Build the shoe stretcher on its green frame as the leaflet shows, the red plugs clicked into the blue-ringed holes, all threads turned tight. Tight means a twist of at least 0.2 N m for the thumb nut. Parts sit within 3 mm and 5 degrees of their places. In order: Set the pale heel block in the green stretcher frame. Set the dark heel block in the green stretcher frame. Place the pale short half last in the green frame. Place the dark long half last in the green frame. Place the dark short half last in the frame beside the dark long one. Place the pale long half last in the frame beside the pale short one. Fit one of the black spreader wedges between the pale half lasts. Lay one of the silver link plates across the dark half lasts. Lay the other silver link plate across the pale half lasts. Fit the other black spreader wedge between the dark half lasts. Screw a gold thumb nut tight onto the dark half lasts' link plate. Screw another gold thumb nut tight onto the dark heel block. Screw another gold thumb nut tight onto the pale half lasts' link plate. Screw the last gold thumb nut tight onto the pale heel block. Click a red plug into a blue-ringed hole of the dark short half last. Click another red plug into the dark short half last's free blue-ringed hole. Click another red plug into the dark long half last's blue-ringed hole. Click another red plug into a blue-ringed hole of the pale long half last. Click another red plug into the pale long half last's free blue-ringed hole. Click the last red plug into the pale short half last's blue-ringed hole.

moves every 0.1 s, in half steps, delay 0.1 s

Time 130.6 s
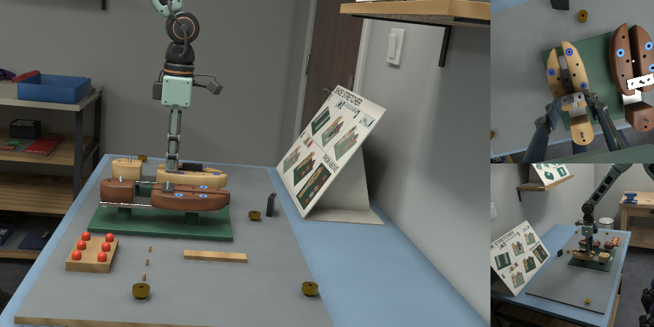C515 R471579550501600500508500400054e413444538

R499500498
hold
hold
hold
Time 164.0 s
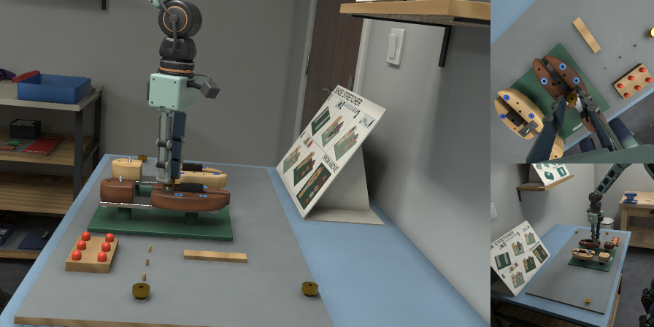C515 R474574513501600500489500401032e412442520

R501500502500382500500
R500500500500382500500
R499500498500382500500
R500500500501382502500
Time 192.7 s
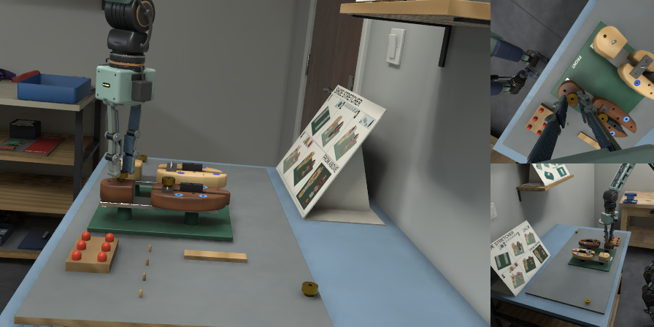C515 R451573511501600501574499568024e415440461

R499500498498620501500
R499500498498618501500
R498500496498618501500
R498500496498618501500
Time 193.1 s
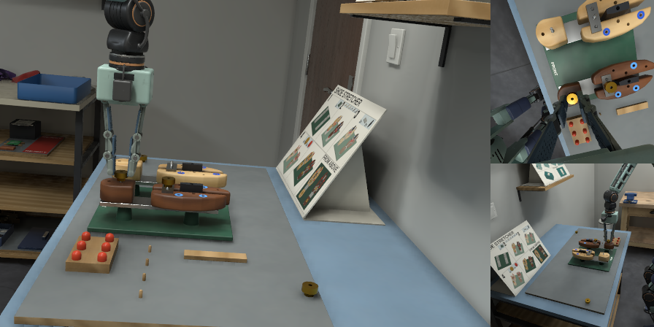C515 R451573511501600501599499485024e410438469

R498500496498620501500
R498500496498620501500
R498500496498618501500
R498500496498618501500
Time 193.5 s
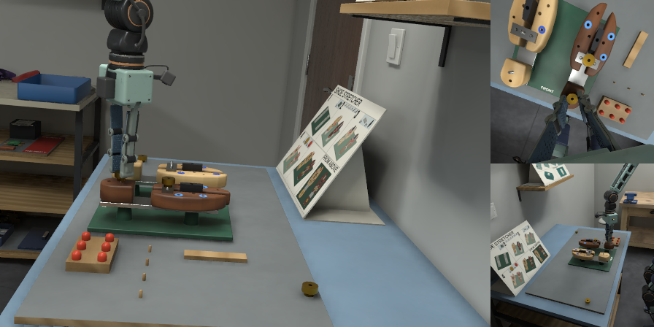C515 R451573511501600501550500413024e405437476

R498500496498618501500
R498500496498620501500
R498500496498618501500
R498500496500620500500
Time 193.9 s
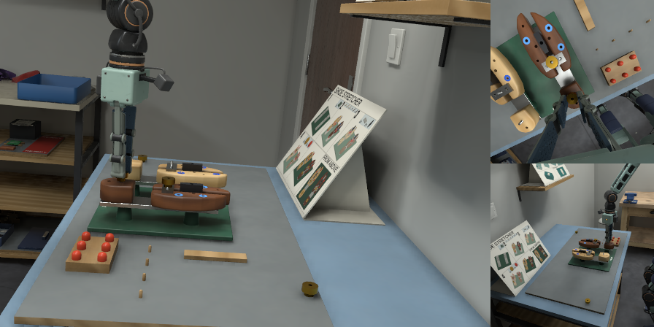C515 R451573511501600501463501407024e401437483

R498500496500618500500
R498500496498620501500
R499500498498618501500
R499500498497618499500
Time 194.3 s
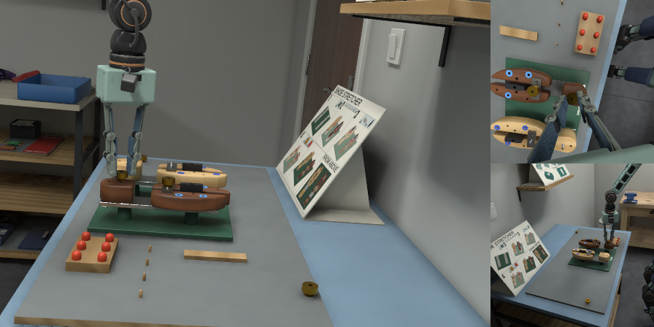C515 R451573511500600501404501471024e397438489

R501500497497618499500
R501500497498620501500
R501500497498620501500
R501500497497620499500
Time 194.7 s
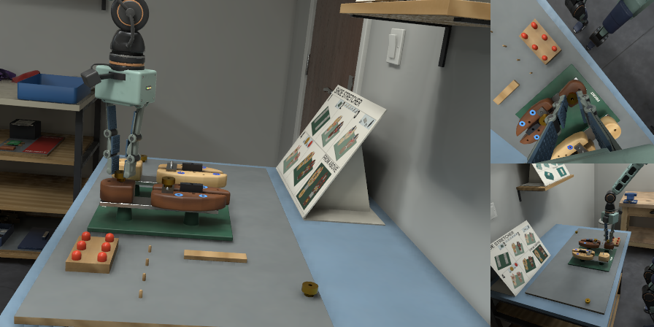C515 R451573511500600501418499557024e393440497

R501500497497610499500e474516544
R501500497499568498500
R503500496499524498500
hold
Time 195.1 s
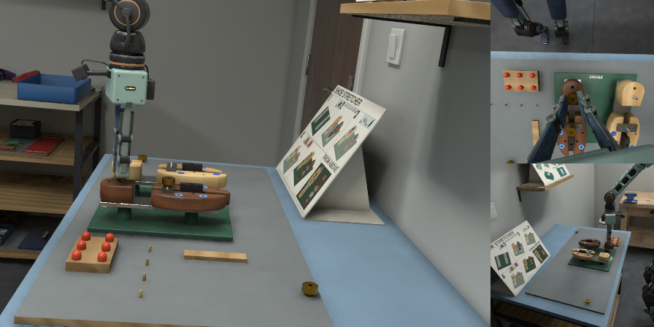C515 R451573511500600501468499595024e389442502

hold
R500500500500500500500
hold
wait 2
R500500500500498500510
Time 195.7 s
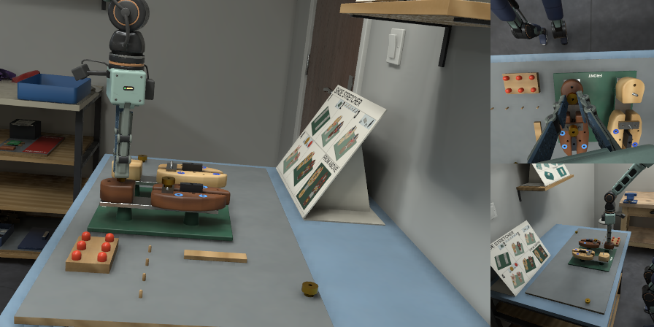C515 R451573511500600501469499595024e389442502

R500500500500498500508
hold
hold
R500500500500490500500
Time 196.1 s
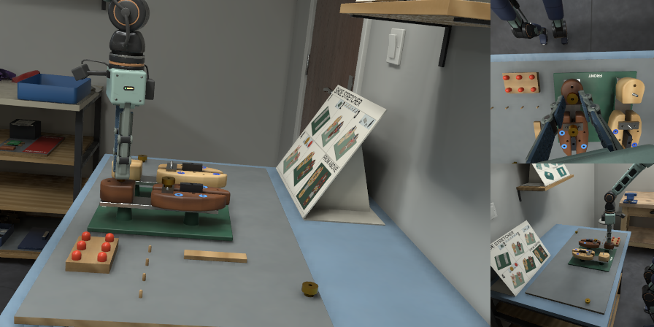C515 R451573511500600501468499595034e389442502

R501500497498468501500
R503500496498440501500
R502500499500408500500
R500500500502388499500
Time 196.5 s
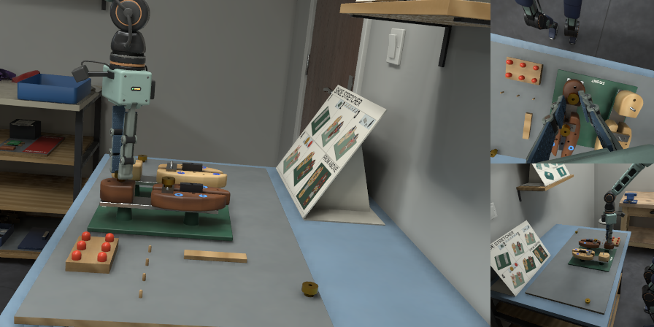C515 R451574511500600500431500572032e392440499

R498500501500382500500
R500500500500382500500
R500500500501382502500
R500500500501382502500
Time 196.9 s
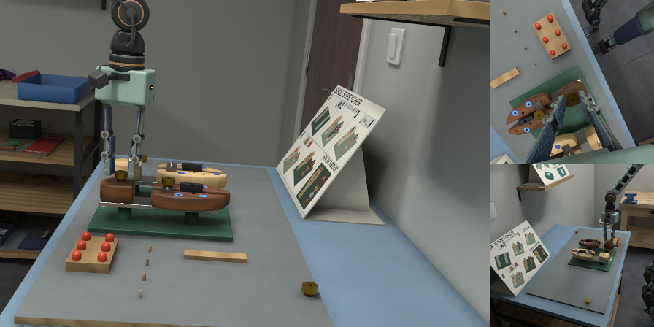C515 R451574511500600500400500492032e396438492

R500498500500380500500
R500498500500380500500
R500500500501382502500
R500500500501382502500
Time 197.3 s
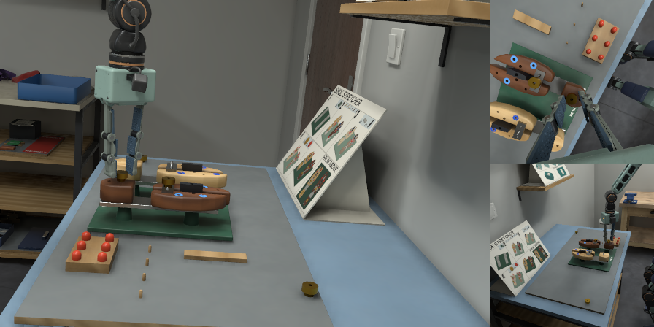C515 R451573511501600500444500417032e400437485

R500500500501382502500
R500500500500382500500
R500500500500380500500
R498500501501382502500
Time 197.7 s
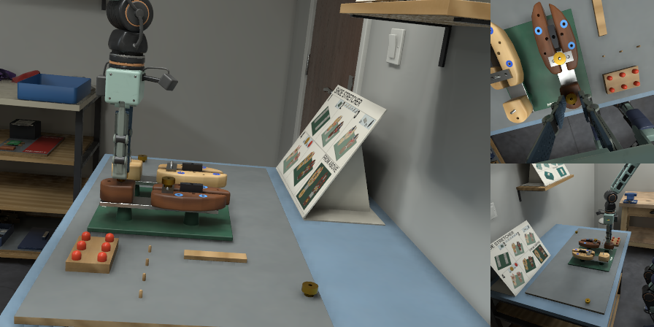C515 R451573511501600500530500405032e404437478

R500500500501384502500
R500500500501382502500
R500500500500382500500
R500502500500380500500
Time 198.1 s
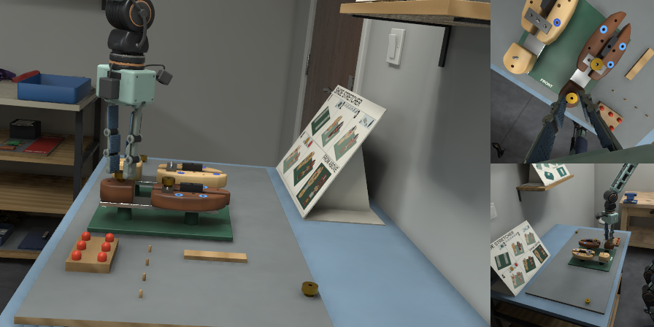C515 R451573511501600500593499463032e409438471

R500502500501380502500
R500500500501382502500
R500500500502382499500
R498500501500382500500
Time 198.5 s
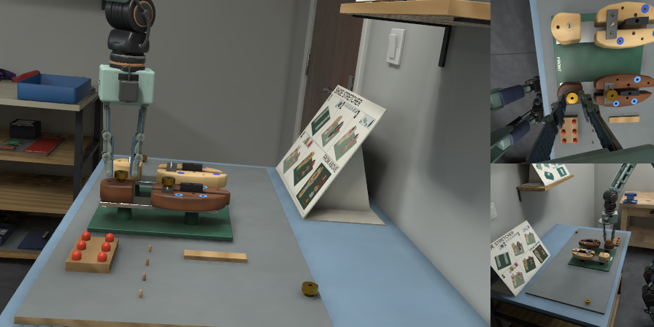C515 R451573511501600500587499550032e413440464

R500500500500382500500
R501500502501380502500
R500500500501382502500
R500500500500382500500
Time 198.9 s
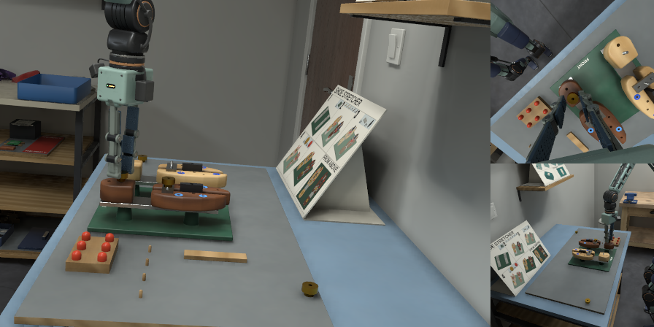C515 R451573511500600500515500599032e419443456

R500500500502382499500
R500500500500392500500
R500500500500418500500
R500500500500446500500
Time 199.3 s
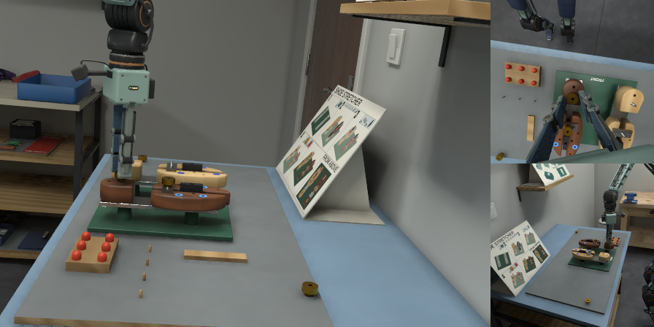C515 R451573511501600500442501581032e423447449

R500502500501470502500
R500500500501486502481
hold
hold
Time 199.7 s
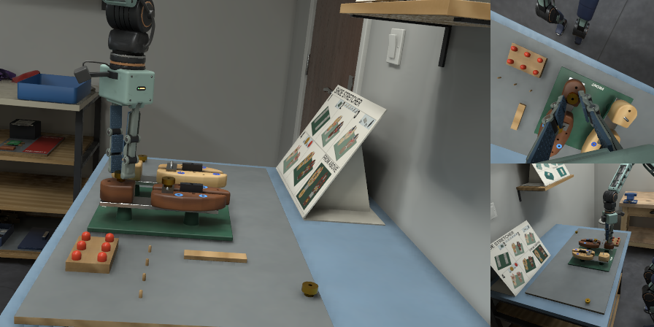C515 R451573511500600500430500572025e424449448

hold
hold
hold
R500502500500518500500
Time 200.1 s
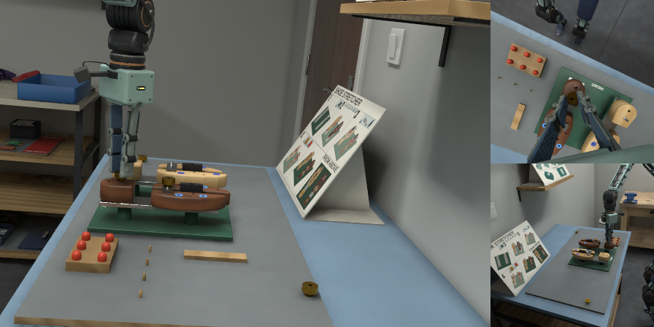C515 R451573511500600500431500572024e424449448

R500502500500564500500
R500502500499602498500
R500502500499618498500
R499502498498620501500
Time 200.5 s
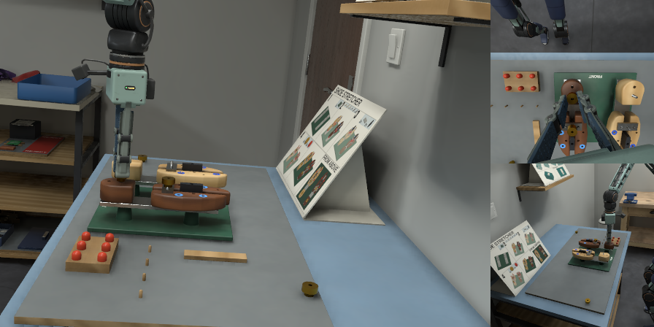C515 R451573511501600501488499599024e420444454

R499502498498620501500
R499502498498620501500
R499502498497620499500
R499502498497618499500
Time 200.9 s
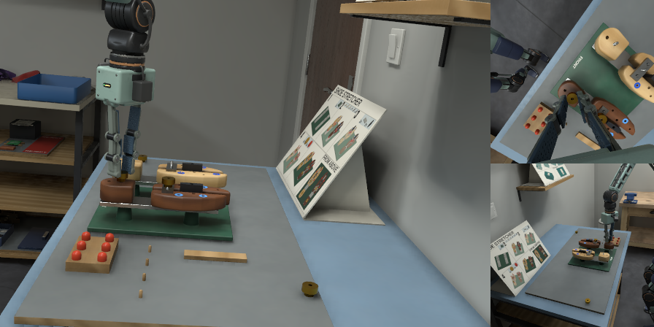C515 R451573511501600501570499571024e415440461

R499502498498620501500
R501502497498618501500
R498502496498618501500
R498502496498620501500
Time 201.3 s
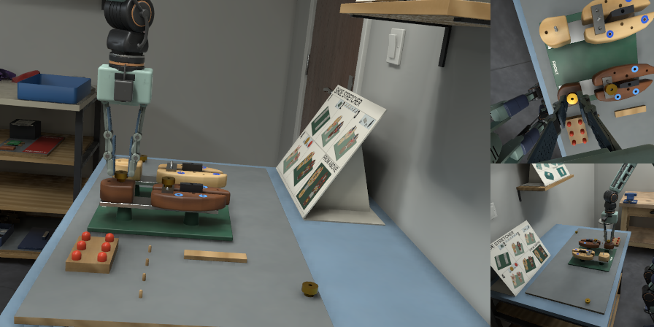C515 R451573511501600501599499489024e410438469

R498502496498618501500
R498502496498618501500
R498502496499618503500
R498502496499620503500
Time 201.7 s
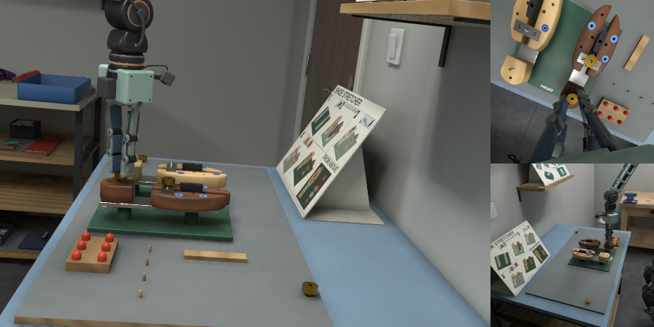C515 R451573511501600501554500416024e406437476

R498502496498620501500
R498502496498618501500
R498502496498618501500
R498502496497620499500
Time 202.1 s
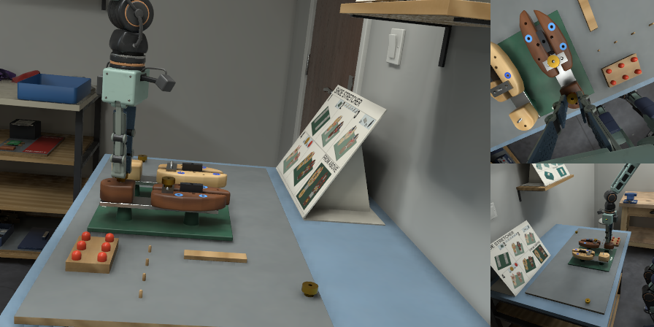C515 R451573511500600501468501405024e402437482

R498502496497620499500
R498502496498618501500
R498502496498618501500
R499502498498618501500
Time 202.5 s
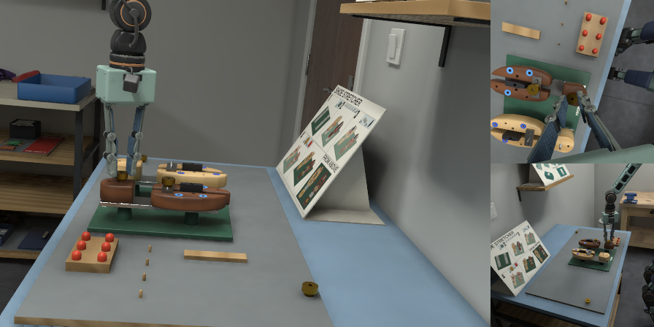C515 R451573511501600501406501467024e397438489

R499502498498618501500
R501502497498620501500
R501502497498620501500
R501502497498620501500
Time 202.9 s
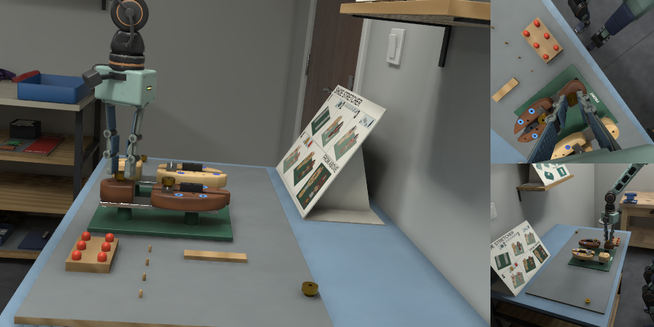C515 R451573511500600501415500553024e393440497

R501502497497618499500
R501500497497600499500
R501500497497554499500
hold
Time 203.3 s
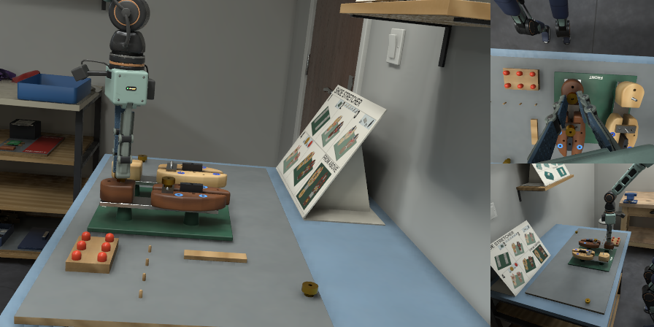C515 R451574511500600501468499595024e389442503

hold
R503500496500500500510
R503500496500500500508
hold
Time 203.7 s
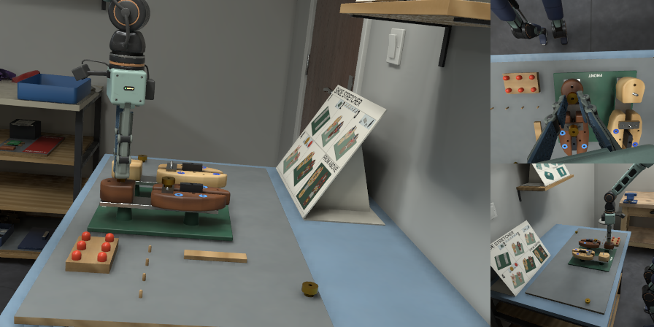C515 R451573511500600501469499595032e389442503

R498502501497498499500
R498502501497496499500
R500500500500478500500
R500500500501454502500
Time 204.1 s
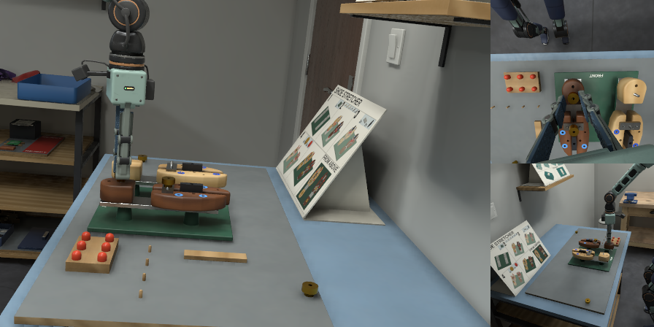C515 R451574511501600500462500593032e389442503

R500500500500424500500
R500500500500396500500
R498500501500384500500
R500500500501382502500
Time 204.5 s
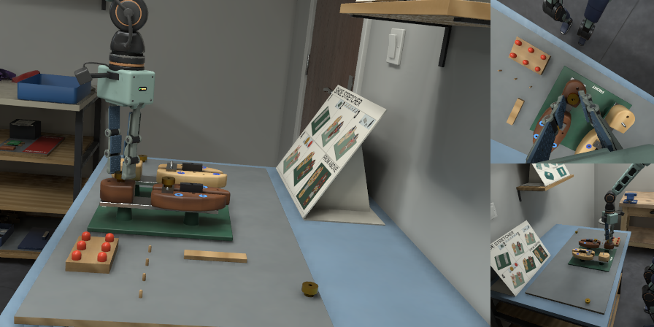C515 R451574511501600500411501546032e393440497

R500500500501380502500
R500500500500382500500
R500500500500382500500
R500500500501382502500
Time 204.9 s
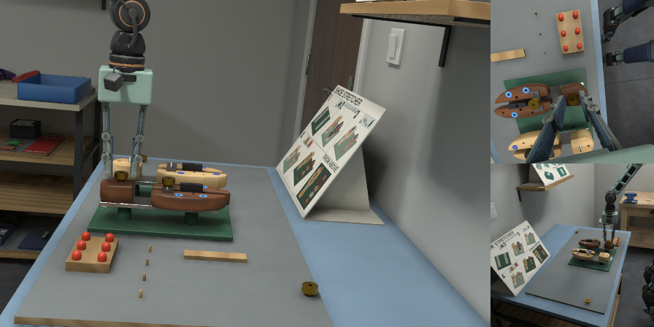C515 R451574511501600500409501459032e397438489

R500500500501382502500
R500500500501382502500
R498500501500382500500
R500500500500380500500
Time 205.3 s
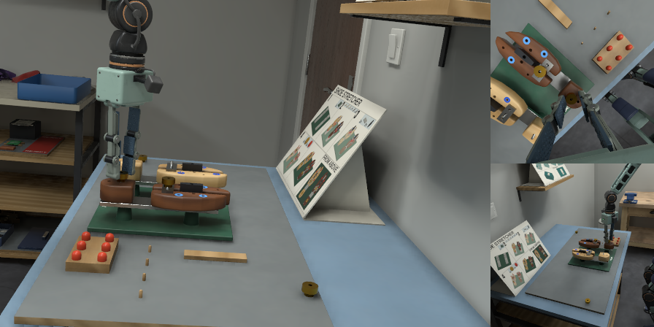C515 R451574511501600500474500403032e402437482

R500500500501382502500
R500500500501382502500
R500500500501382502500
R500500500501382502500
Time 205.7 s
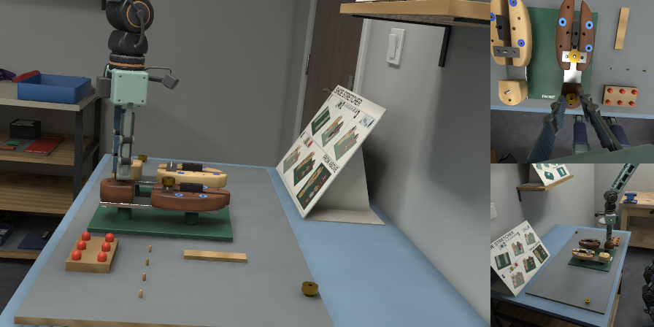C515 R451574511500600500560500420032e406437476

R500500500500382500500
R500500500500382500500
R498500501501382502500
R500500500501382502500
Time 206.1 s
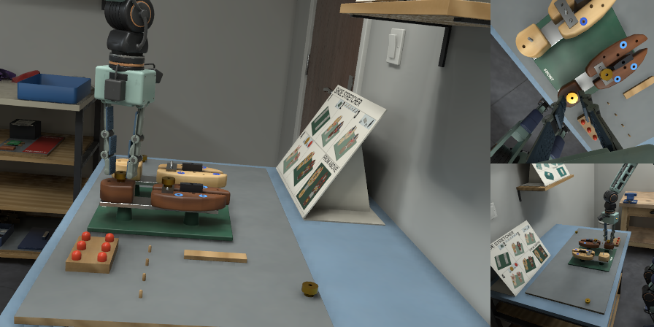C515 R451574511500600500600500496032e411438469

R502500499502380499500
R500500500502382499500
R498502501501382502500
R500502500500380500500
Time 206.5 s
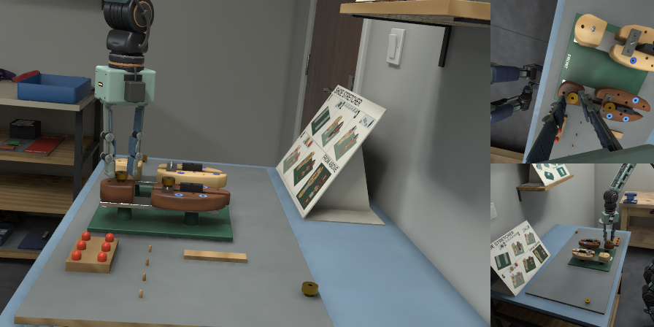C515 R451574511500600500565500576032e415441461

R500500500500382500500
R500498500500382500500e519516469
R501500502501384502500
R501502502500384500500
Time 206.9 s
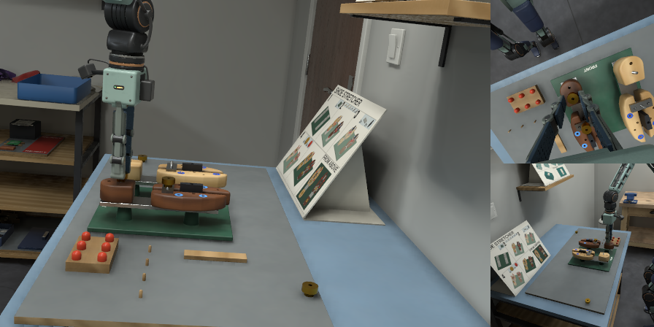C515 R451573511500600500482500598032e420444454

R500502500500404500500
R498500501500432500500
R500498500502460499500
R500500500501480502481
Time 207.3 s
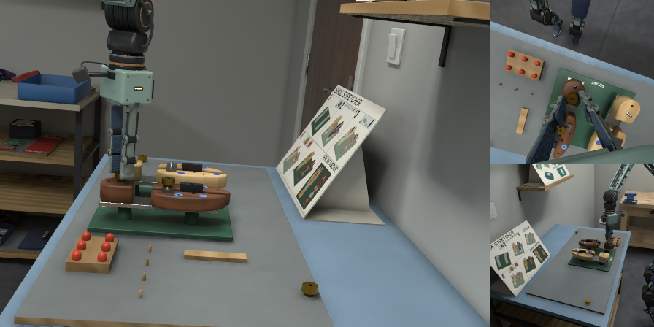C515 R451574511501600500433500574032e423447449

R500500500501492502500
R500502500500498500500
hold
hold
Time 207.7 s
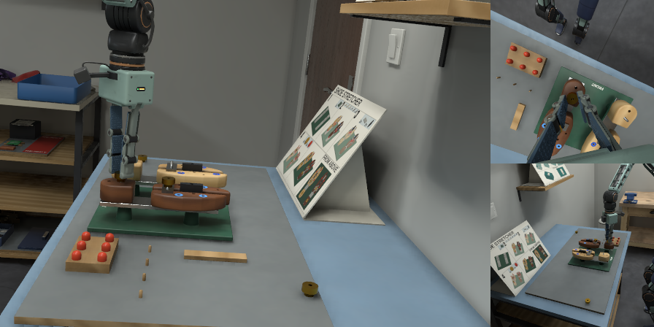C515 R451574511500600500430500572025e424448449

hold
R500500500500504500500
R500500500500540500500
R500500500500586500500
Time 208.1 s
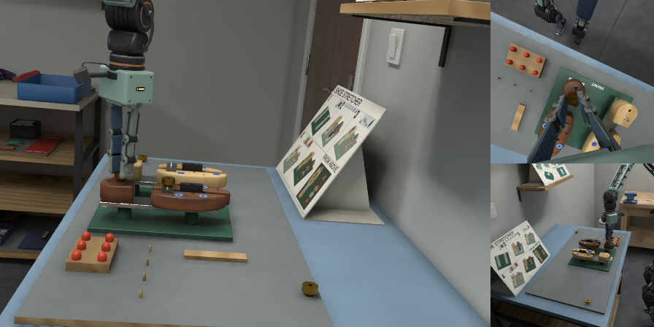C515 R451574511500600501440500580024e423447450

R499500498498612501500
R499500498498618501500
R499500498498618501500
R499500498497620499500
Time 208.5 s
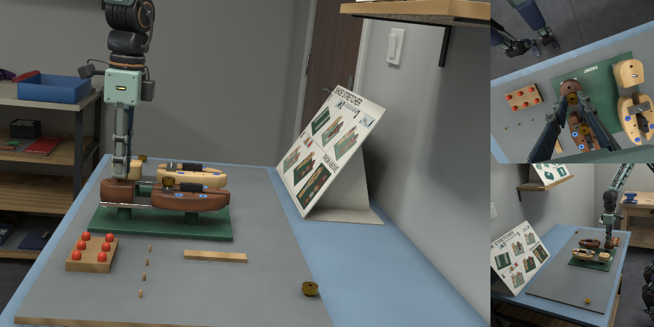C515 R451574511500600501522499598024e418443457

R499500498497620499500
R499502498498618501500
R499502498498620501500
R499502498498620501500
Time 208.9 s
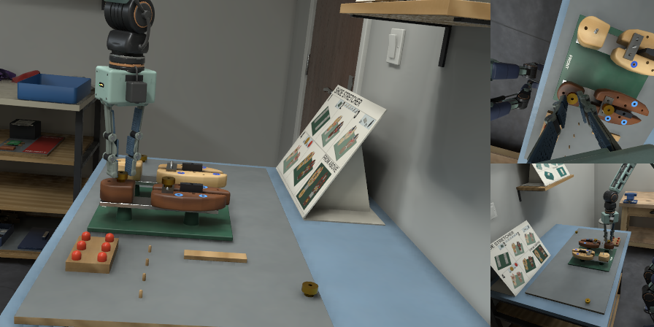C515 R451574511501600501590499544024e413439465

R499502498498620501500
R499502498498620501500
R498502496498620501500
R498502496498618501500
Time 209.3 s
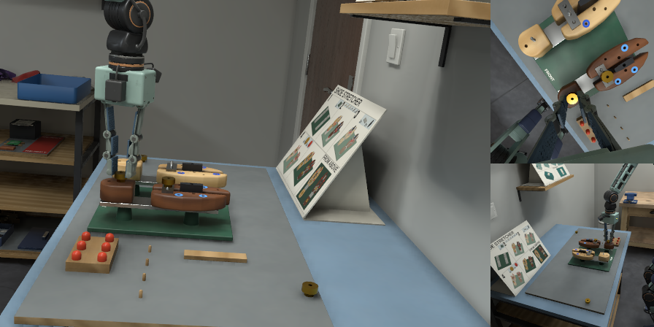C515 R451574511501600501590499457024e408437472

R498502496499618503500
R498502496499618503500
R498502496498618501500
R498500496498618501500
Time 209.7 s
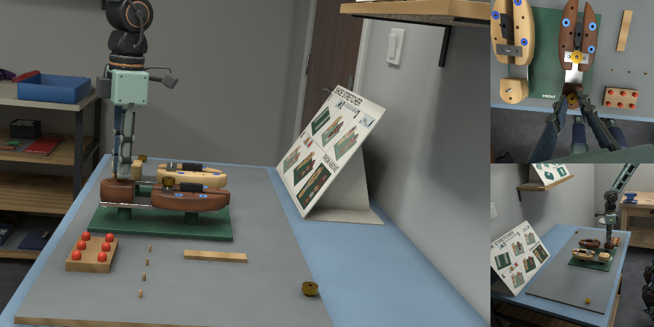C515 R451574511501600501522501402024e404437479

R498500496498618501500
R498500496498618501500
R498500496498618501500
R498500496498620501500
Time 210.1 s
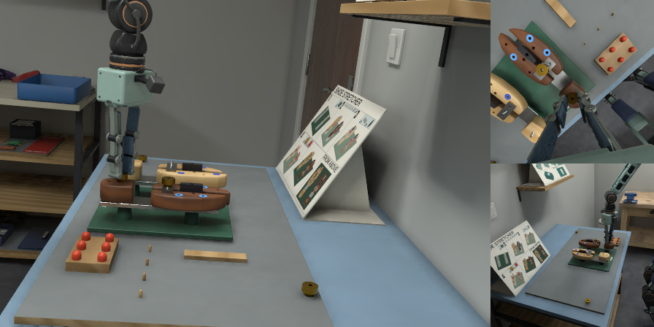C515 R451574511500600501438501422024e400437486

R498500496498618501500
R498500496498620501500
R501500497497618499500
R501500497498618501500
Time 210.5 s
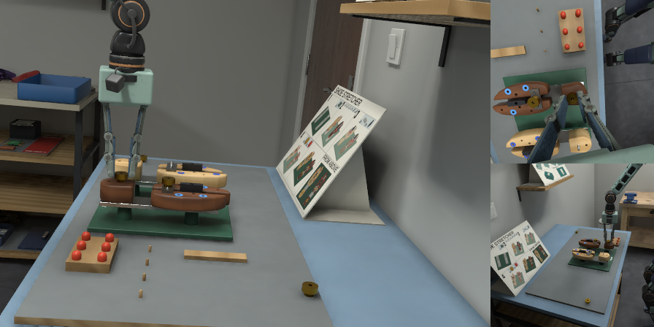C515 R451574511501600501400501500024e395438493

R501500497498618501500
R501500497498620501500
R501500497498620501500
R501500497498614501500
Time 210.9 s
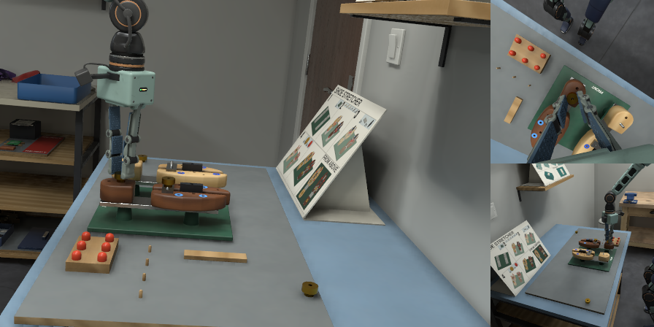C515 R451574511500600501437499578024e391441500

R501500497498578501500
R501500497497532499500
hold
hold
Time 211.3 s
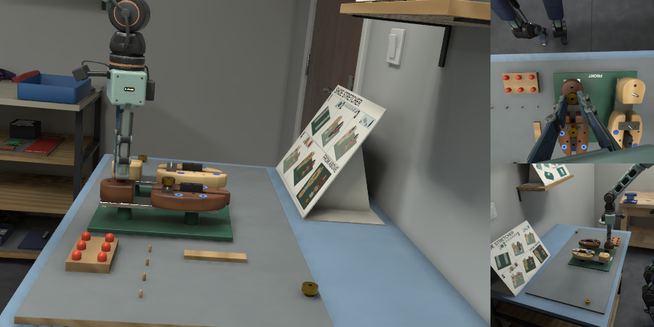C515 R451574511500600501469499595024e389443504

R501500497500498500510
R501500497500498500507
R501500497
R500500500497500499500
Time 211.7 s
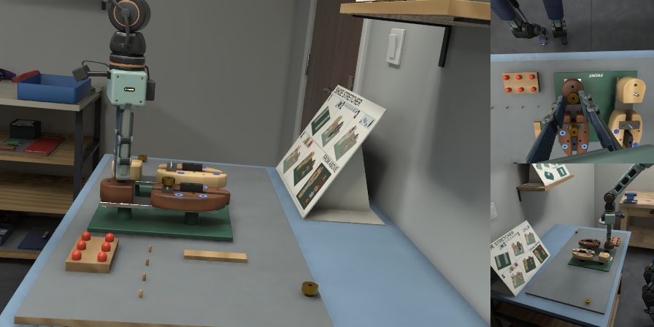C515 R451574511500600501468499595032e389442503

R500500500497498499500
R498500501500478500500
R500502500500454500500
R500500500500424500500
